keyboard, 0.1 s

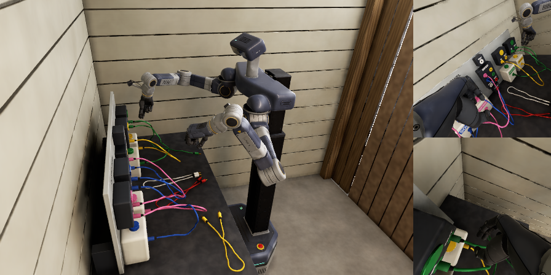R -367 762 1530, -19 88 -42, -11 41 91, 20, tips 15 29 124, 24 64 125, 6 64 125, -10 40 66, -21 39 60. L -37 627 1010, -17 96 22, 96 22 -20, 12, tips 15 -28 124, 16 -66 125, 6 -44 75, -10 -40 66, -21 -39 59. Base. Camera 1014, 1 51 86, 100 -2 0

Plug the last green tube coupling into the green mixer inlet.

R> d6 w1 q2 x1 L> x1
